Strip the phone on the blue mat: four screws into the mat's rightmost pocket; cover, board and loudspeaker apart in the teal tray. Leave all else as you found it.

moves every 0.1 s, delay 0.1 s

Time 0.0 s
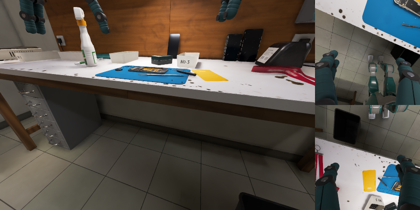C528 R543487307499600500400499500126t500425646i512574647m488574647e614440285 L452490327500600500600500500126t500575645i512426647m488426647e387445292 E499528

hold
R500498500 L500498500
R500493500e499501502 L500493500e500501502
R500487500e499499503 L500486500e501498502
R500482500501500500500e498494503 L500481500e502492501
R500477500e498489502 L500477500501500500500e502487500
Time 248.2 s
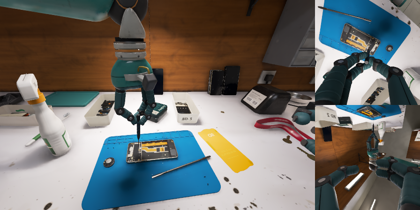C528 R553528287413500549451500413033t500474630i512525631m488524631e620518186 L486543314500600501413500451000t500509645i512493647m488503643e415475289 E499529

hold
hold
hold
hold
L500501500
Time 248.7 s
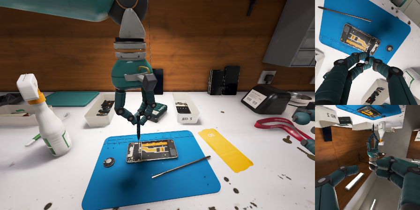C528 R553528287413500549451500413033t500474630i512525631m488524631e620518186 L486543314500600501413500451000t500509645i512493647m488503643e415475289 E499529

L500503500
L500504500
L500503500
L500502500
L500502500
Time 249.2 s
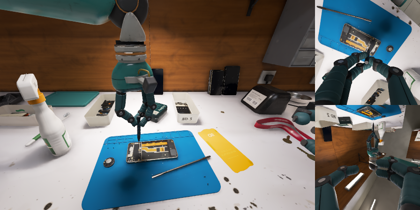C528 R553528287413500549451500413033t500474630i512525631m488524631e620518186 L486544314500600501413500451000t500509645i512493647m488503643e416475289 E499529

L500502500
L500502500
L500500500
hold
hold
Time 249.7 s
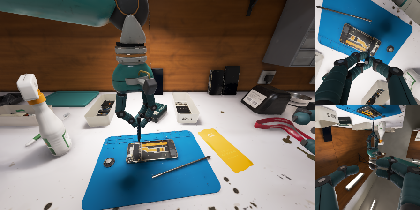C528 R553528287413500549451500413033t500474630i512525631m488524631e620518186 L486544314500600501413500451000t500509645i512493647m488503643e416476289 E499529

hold
hold
hold
hold
hold
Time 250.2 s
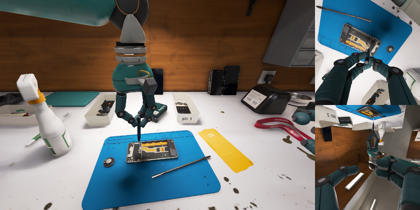C528 R553528287413500549451500413033t500474630i512525631m488524631e620518186 L486544314500600501413500451000t500509645i512493647m488503643e416476289 E499529

hold
hold
hold
hold
hold
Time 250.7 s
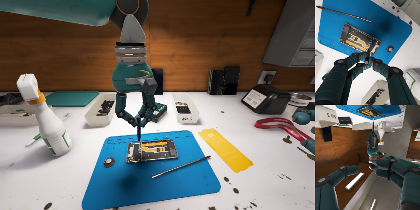C528 R553528287413500549451500413033t500474630i512525631m488524631e620518186 L486544314500600501413500451000t500509645i512493647m488503643e416476289 E499529

L500500500500498500500
L499501500500485500500
L498501501500472500500
L498501501500466500500
L498502501500465500500
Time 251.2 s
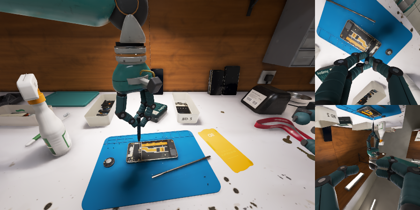C528 R553528287413500549451500413033t500474630i512525631m488524631e620518186 L486544314500600501426500433000t500509645i512493647m488503643e415476289 E499529

L498502500500465499500
L497501499500465499500
L498501499500465500500
L498502499500465500500
L499501499500465500500
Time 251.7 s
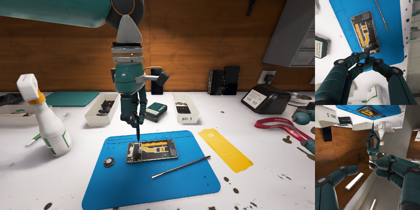C528 R553528287413500549451500413033t500474630i512525631m488524631e620518186 L485544315500600501482501402000t500509645i512493647m488503643e414478288 E499529

L498501499500465500500
L499501498500465500500
L498501498500465499500
L499502498500465499500
L500501498500465500500
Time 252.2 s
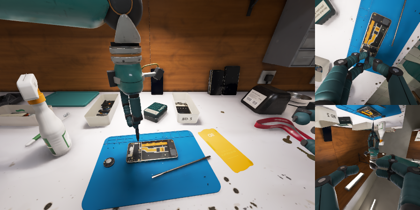C528 R553528287413500549451500413033t500474630i512525631m488524631e620518186 L484544314501600501546500411000t500509645i512493647m488503643e413480288 E499529

L500501497500465500500
L500501497500465500500
L500501497500465500500
L501501498500465500500
L501501498500465500500
